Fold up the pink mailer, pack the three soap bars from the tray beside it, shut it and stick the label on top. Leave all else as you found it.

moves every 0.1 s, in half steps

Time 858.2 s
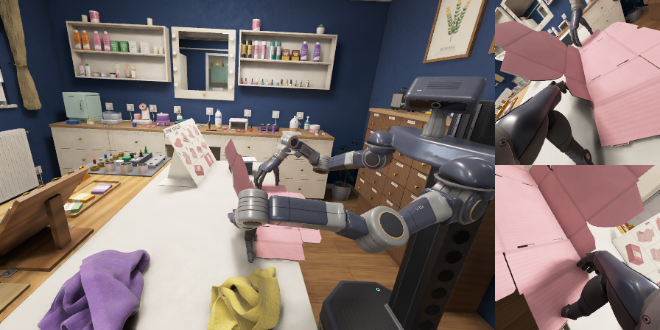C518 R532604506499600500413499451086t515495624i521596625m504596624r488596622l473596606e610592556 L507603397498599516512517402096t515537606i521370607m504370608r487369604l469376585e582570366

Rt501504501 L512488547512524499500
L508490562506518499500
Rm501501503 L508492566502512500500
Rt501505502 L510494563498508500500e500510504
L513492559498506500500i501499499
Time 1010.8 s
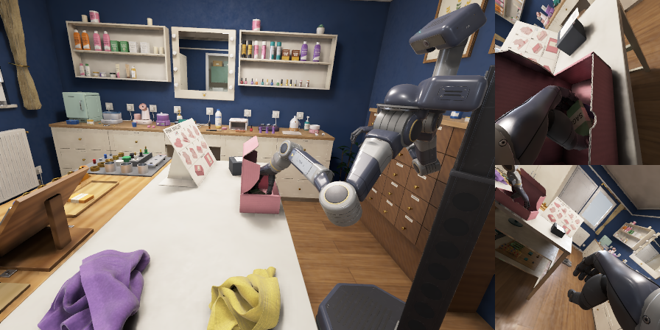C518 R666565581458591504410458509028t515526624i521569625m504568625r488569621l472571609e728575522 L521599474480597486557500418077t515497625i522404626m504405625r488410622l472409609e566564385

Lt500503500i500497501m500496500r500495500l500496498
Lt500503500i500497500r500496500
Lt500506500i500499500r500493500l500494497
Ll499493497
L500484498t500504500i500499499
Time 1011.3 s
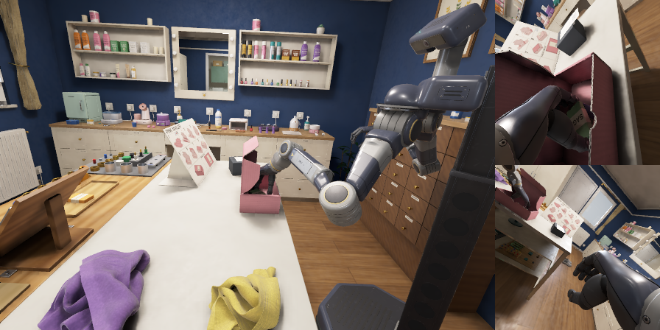C518 R666565581458591504410458509028t515526624i521569625m504568625r488569621l472571609e728575522 L521599474480597486557500418085t515504625i522405627m504402625r487401622l473404606e566564385

L500456498i500497498
L506436499i500496498
L512430499i500495498l500498499
L523428492500496504500t500501500i500495498e476470500
L538422480499486510500i500495498e478470498
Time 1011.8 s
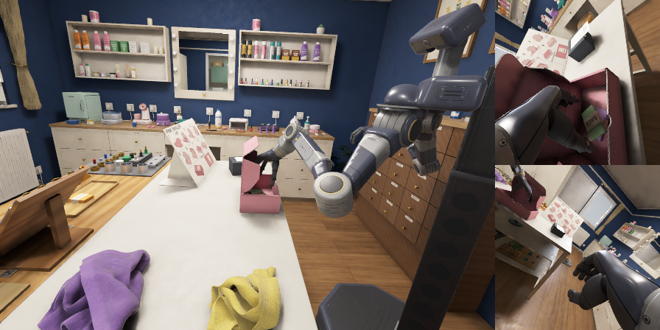C518 R666565581458591504410458509028t515526624i521569625m504568625r488569621l472571609e728575522 L525581473478597486559501419087t515505625i521406627m504401625r487401622l472402606e561558385

L549424463497478512500
L556432449499476512500i500496498
L552442435499474510500i500496498
L545452422499470508500i500496498e508486475
L530464411501468506500i500496498e523490462
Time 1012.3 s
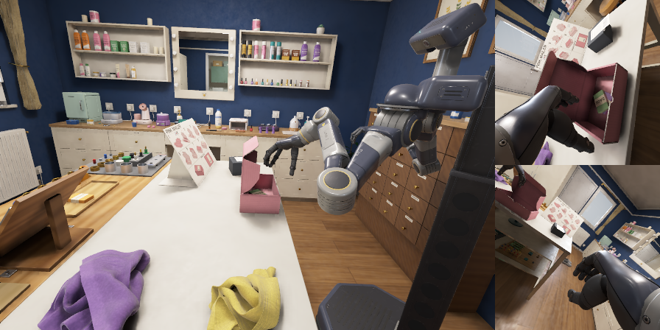C518 R667565581458591504410458509028t515526624i521569625m504568625r488569621l472571609e728575522 L537565456473594480576508436087t515506625i521406627m504401625r488401622l472402605e560554381

L515474404503468506500i500496498
L495484402502468504500i500496498
L471492404502468500500i500495498
L448498414504468498500i500495498e556506457
L431502426504470498500e538500472
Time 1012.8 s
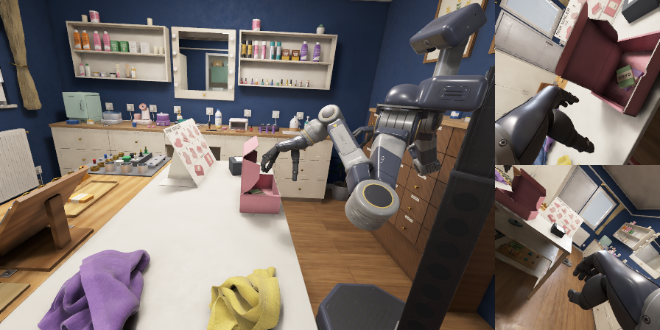C518 R667565581458591504410458509028t515526624i521569625m504568625r488569621l472571609e728575522 L531562432478595476592511461087t515506625i521405627m504401625r488401622l472402605e575556368

L416500443504472498500e507494489
L406496460504472496500e476486506
L402488479503474494500e450472521
L401480497503478494500e434464530
L407470515503482492500e423452541
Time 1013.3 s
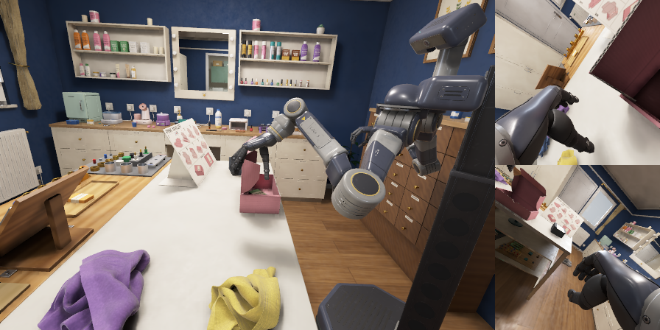C518 R666565581458591504410458509028t515526624i521569625m504568625r488569621l472571609e728575522 L508560425489596475598506482087t515506625i521405627m504401625r488401622l472402605e568550370

L415458532503486488500e417442554
L439460534501490492500e436450548
L474478520502496498500
hold
hold
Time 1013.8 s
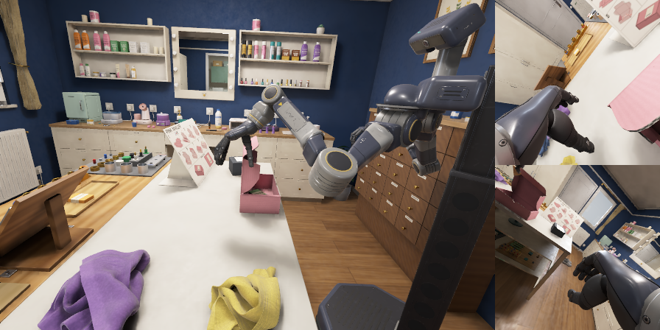C518 R666565581458591504410458509028t515526624i521569625m504568625r488569621l472571609e728575522 L495553430498597476599500490087t515506625i521405627m504401625r488401622l472402605e555541379

hold
R500500500
hold
L502500502
hold
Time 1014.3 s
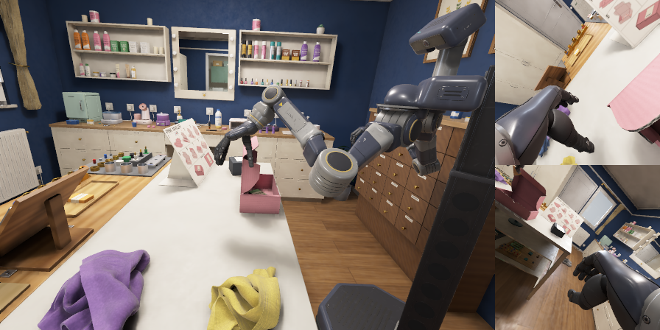C518 R666565581458591504410458509028t515526624i521569625m504568625r488569621l472571609e728575522 L495553431497597476599500490087t515506625i521405627m504401625r488401622l472402605e555541379

hold
hold
B502501500
B507505500
B514510500
B522515500
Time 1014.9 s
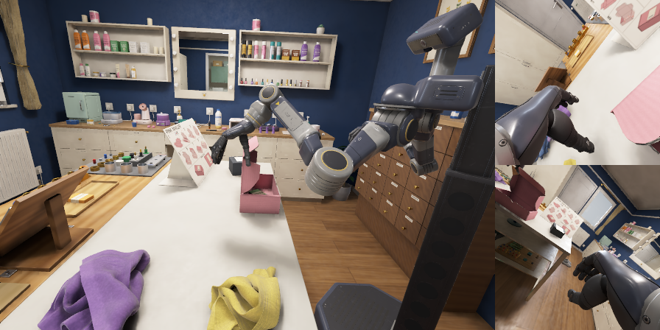C518 R662565582458591504410457509028t515526624i521569625m504568625r488569621l472571609e724575522 L491553432497597476599501490087t515506625i521405627m504401625r488401622l472402605e551541380

B529520500
B536525500
B542529500
B547532500
B550535500
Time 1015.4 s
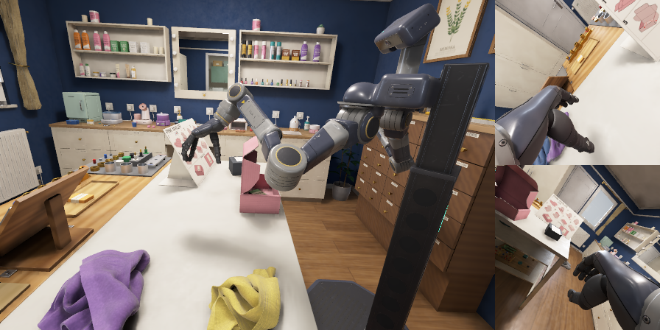C518 R635565587458591504410458509028t515526624i521569625m504568625r488569621l472571609e700575527 L464553437497597476599501490087t515506625i521405627m504401625r488401622l472402605e527541385

B553537499
B556538499
L502500498 B557539500
B557539500
B556539500
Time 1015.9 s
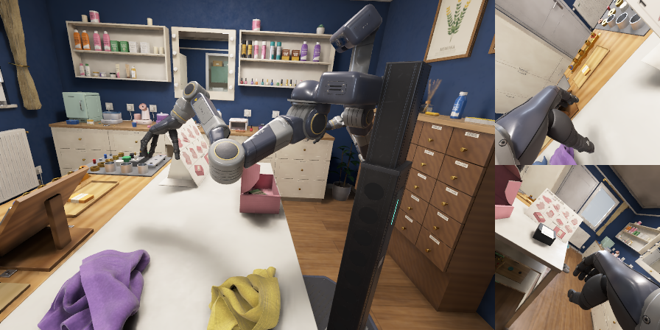C518 R603565594458591504410458509028t515526624i521569625m504568625r488569621l472571609e664575534 L431553443497597476599500490087t515506625i521405627m504401625r488401622l472402605e491541392

B554538500
B551535500
B547532500
B542529500
B537525500
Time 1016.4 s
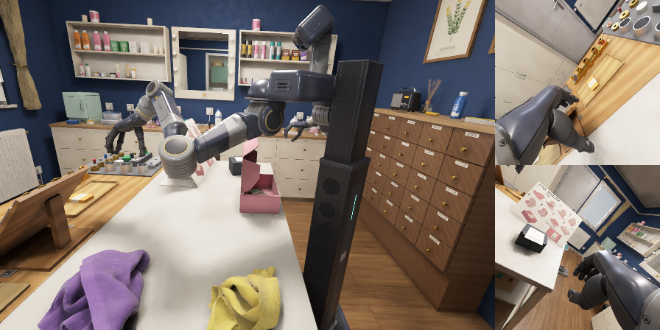C518 R568565600458591504410458509028t515526624i521569625m504568625r488569621l472571609e632575540 L396554450497597476599500490087t515506625i521405627m504401625r488401622l472402605e459541398

B530521500
B523517500
B516511499
B509506500
hold
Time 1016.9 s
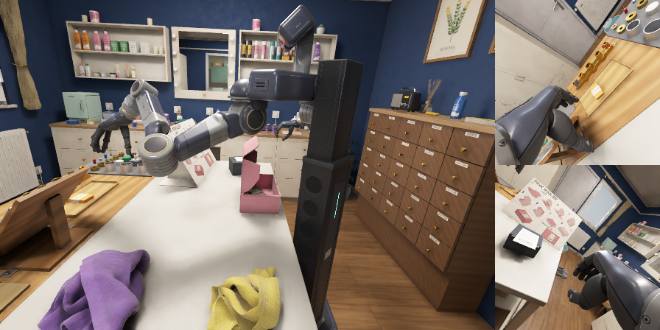C518 R556565602458591504410458509028t515526624i521569625m504568625r488569621l472571609e619575542 L385554452497597476599500490088t515506625i521405627m504401625r488401622l472402605e445541400

hold
hold
hold
hold
hold
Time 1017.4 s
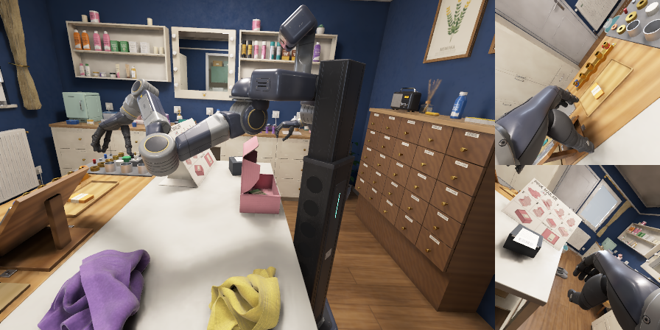C518 R557565602458591504410458509028t515526624i521569625m504568625r488569621l472571609e618575543 L385553452497597476599500490088t515506625i521405627m504401625r488401622l472402605e445541400

hold
hold
L470518505i500497498
L439538512500500498500i500497498
L429550515i500496498
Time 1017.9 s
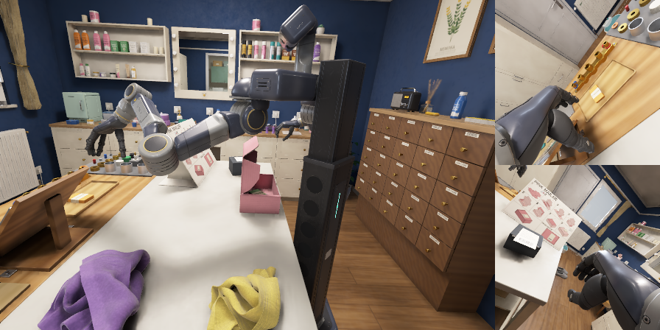C518 R557565602458591504410458509028t515526624i521569625m504568625r488569621l472571609e618575543 L379557453498597476599499490087t515506625i520405627m504401625r488401622l472402605e444542403

L431554514i501496498
L437558512i501496498
L441560509500502500500i501496498e490508525
L440560507i500496498
L438560506i500496498
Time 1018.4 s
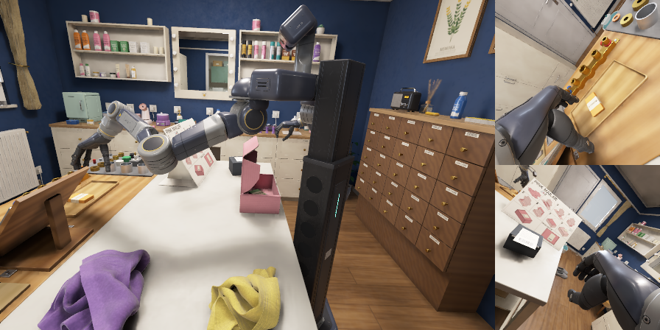C518 R557565602458591504410458509028t515526624i521569625m504568625r488569621l472571609e618575543 L359575457500597476599498489087t515506625i521406627m504401625r488401622l472402605e440544411

L436560506500500504500i500496498
L436558504i500495498
L440560503i500495498
L450560503
L472538501500500504500i500496498
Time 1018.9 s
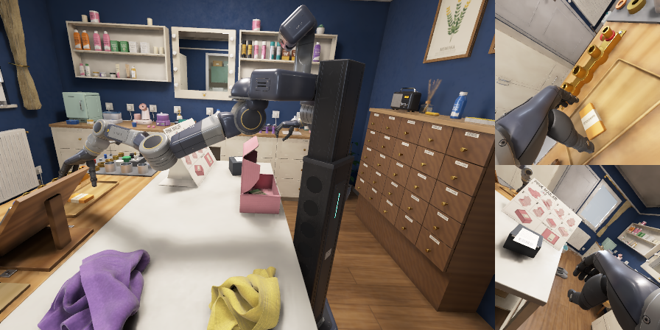C518 R557565602458591504410458509028t515526624i521569625m504568625r488569621l472571609e618575542 L345590458499597476599499489087t515506625i521405627m504401625r488401622l472402605e436545423

L492512499i500496498
Li500496498
L502498500i500496498
L500502500t500498500i501494498m500501500r500502500l500501500
L498522498i501495498
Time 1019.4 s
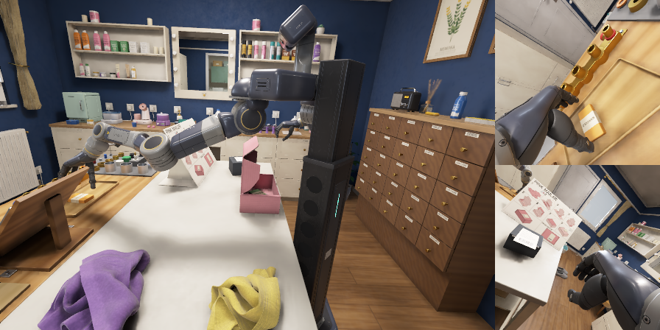C518 R557565602458591504410458509028t515526624i521569625m504568625r488569621l472571609e618575542 L343592458497597476599500489086t515504625i521405627m504402625r488402622l473404606e437546424

L496540496e501506508
L498540496i500496498m500501500
L502530498i500496498
L504524498i500496498
L502518498t500498500i500493498
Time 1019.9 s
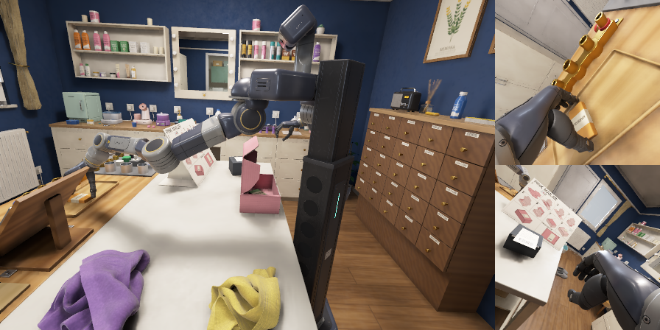C518 R557565602458591504410458509028t515526624i521569625m504568625r488569621l472571609e618575542 L343602457497597476599500489085t515503625i521405627m504403625r488403622l473406607e437548425

Lt500492501i500496499m500502500
L502502500t500500499i500497499m501500500
Li500498499m500499500
Lt500504499m500499500
Lt500502500i500496498
Li500496498
L502498498i500495498
Lt500493501m500502500
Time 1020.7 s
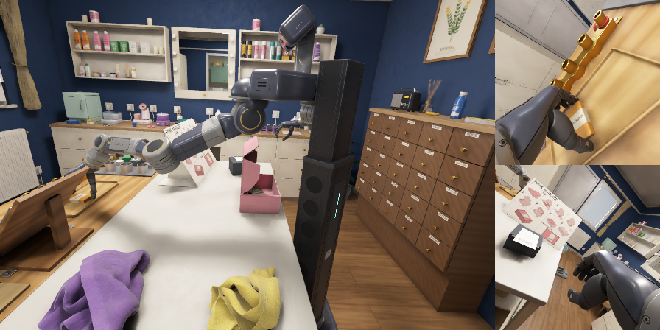C518 R557565602458591504410458509028t515526624i521569625m504568625r488569621l472571609e618575542 L343603458497597476599500489085t515503624i521405627m504403625r488403622l473406607e437549425

L502496498t501487502i500498500m500503500
Lt501482501i500502500m500505500
L502498498t500488500i500501500m500503500r500502500l499498499
Lt500495499r500503500l499499500
Lt500492500i500504501m500505500
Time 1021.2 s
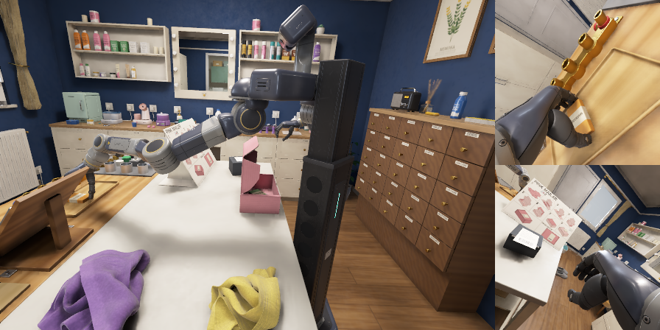C518 R557565602458591504410458509028t515526624i521569625m504568625r488569621l472571609e618575542 L343603457497597476599500489075t515493625i521403627m504404625r488404622l473407608e437549425

Lt500490500i500506501m500506500
L502488500t500487499i500508501m500508500r500503500l500501500
L502470500
L512446499i500506501
L528428495t499485500i500507501m500508500r500502500l500501501
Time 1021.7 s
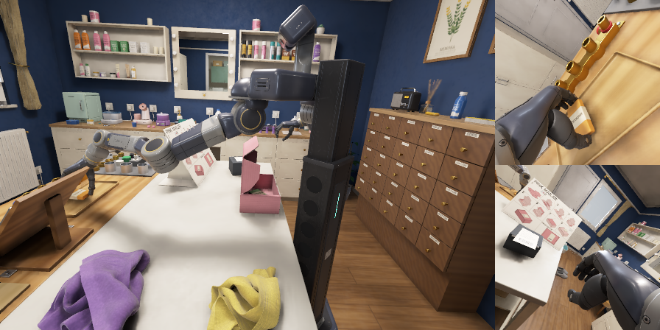C518 R557565602458591504410458509028t515526624i521569625m504568625r488569621l472571609e618575542 L343597457497597476599500489074t516494625i521405627m504405625r488408622l473407607e437548423

L548426494e508490457
L566436492e518498450
L579450491e523508450
L588464492e530516453
L592474492e532518457
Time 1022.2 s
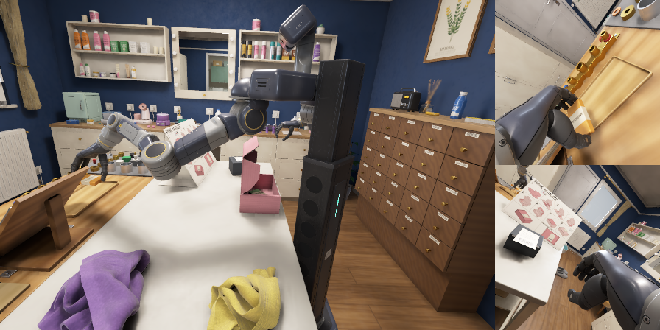C518 R557565602458591504410458509028t515526624i521569625m504568625r488569621l472571609e618575542 L361581455496597476599501489074t515494625i520405627m504405625r488409622l473408608e443549410

L593478489
L593482489
L596486491
L574490493t501484499
L536496497
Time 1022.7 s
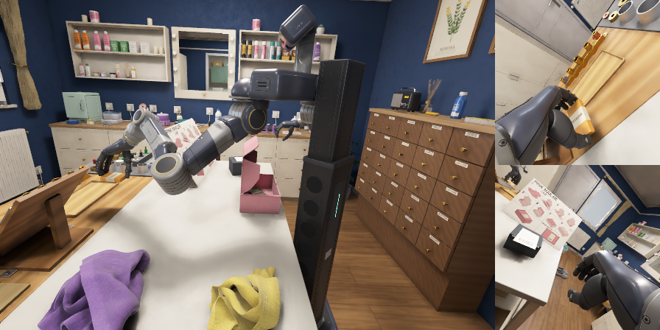C518 R557565602458591504410458509028t515526624i521569625m504568625r488569621l472571609e618575543 L384577453496597476599501489074t515494625i520405627m504405625r488409622l473408608e453555401

L510500499
hold
hold
B498499501
B492496505
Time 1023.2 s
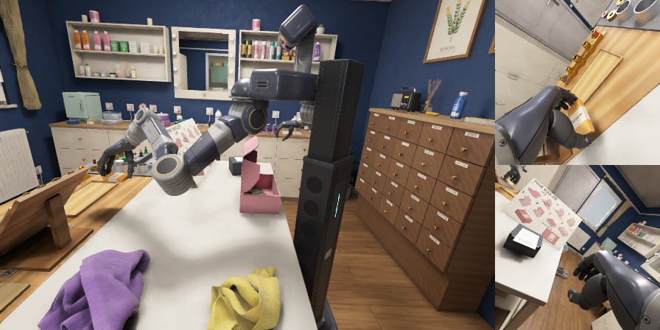C518 R557565602458591504410458509028t515526624i521569625m504568625r488569621l472571609e619575542 L385577453497597476599500489073t515494625i521405627m504405625r488409622l473408608e454555400

B482492510
B473488515
B464484520
B457480525
B451477528
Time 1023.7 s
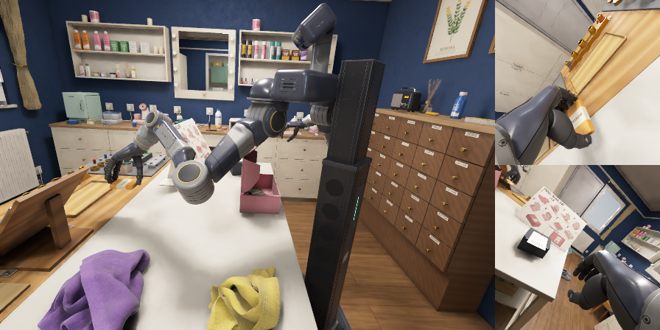C518 R565565596458591501409458503028t515526624i521569625m504568625r488569621l472571609e630575540 L403577436499597476600500496073t515494625i521405627m504405625r488409622l473408608e474555388

B446474531
B442472533
B440471535
B439471535
B440471535
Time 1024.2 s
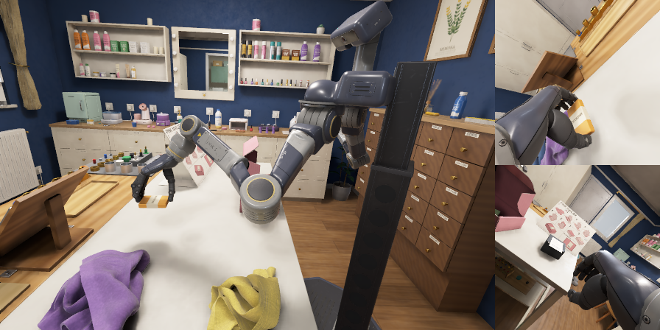C518 R581565585458591496410458491028t515526624i521569625m504568625r488569621l472571609e653575538 L441577406502597476600500508073t515494625i521405627m504405625r488409622l473408608e518555368

B442472534
B445473532
B449476529
B455479526
B462482522
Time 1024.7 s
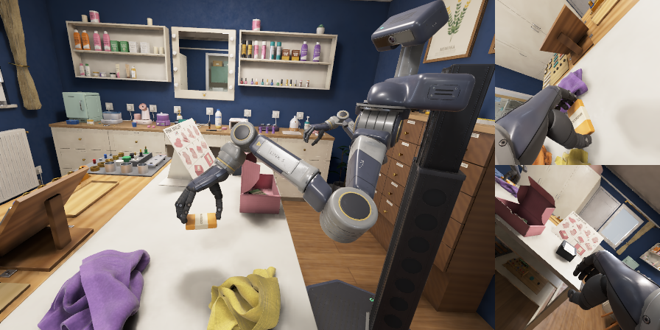C518 R598565577459591491411458481028t515526624i521569625m504568625r488569621l472571609e674575539 L479577383504597476598501520073t515494625i521405627m504405625r488409622l473408608e559555354

B470486517
B478490512
B487495507
hold
hold
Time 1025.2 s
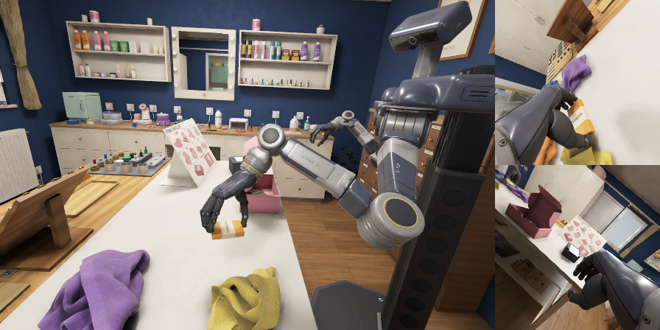C518 R604565575459591489412458477028t515526624i521569625m504568625r488569621l472571609e681575540 L493576376505597477597501524073t515494625i521405627m504405625r488409622l473408608e574555350

Lt499485499
hold
hold
R479486486502496498500t500496500i500503500m500504500r500504500l500503500 L508494539502508502500
R447474475503490494500t500488500i500511500m500512500r500512500l501510500 L509494579504516502500
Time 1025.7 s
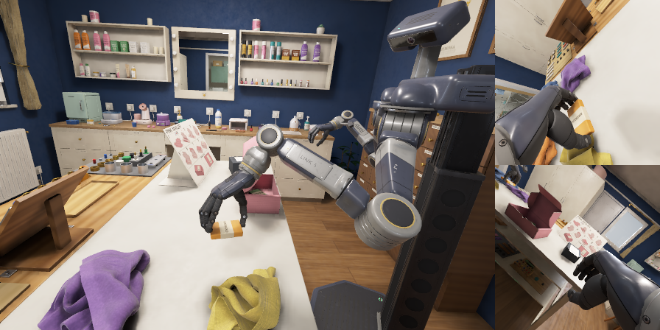C518 R601564574460591489412458476029t515525624i521569625m504569625r488569621l472572609e681574541 L493577379504597477598501521074t514494625i521405627m504405625r488409622l473408608e573556351

R433474470505486491500t500480500i500519500m500517500r500518501l500517500 L521492595504524502500e481504516
R433480470507486491500t500481500i500518500m500518500r500516501l501515499 L536488589504530502500e495504507
R437482466507486491500m500512500r500512500 L553486579504534504500e508510501
R436480464507486491500 L561484571502534504500
R436482464507486491500l500501500 L566484564502536502500
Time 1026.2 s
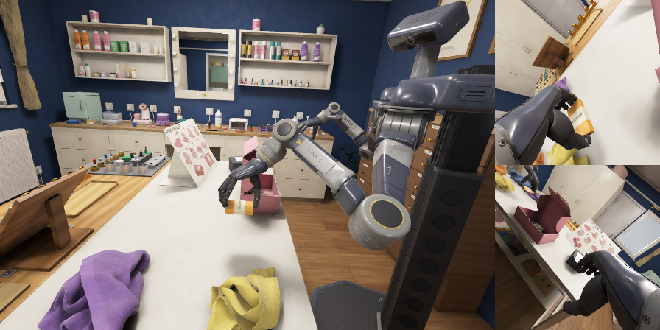C518 R583558565470595490413469462072t515503624i521590625m504590625r488591622l473590608e672566555 L503574403496598480600503494074t514494625i521405627m504405625r488409622l473408608e572558353

R435484466507486491500 L568486560502536502500
R435484466507486491500e450460541 L570486560502534502500e510506497
R436484464507486493500l499502500e445458537 L574484560500534502500e502500498
R436484462505488493500l499503499e441460532 L576484559500534502500t501485499e494500505
R438482461505490493500 L576486563500532500500e483500512
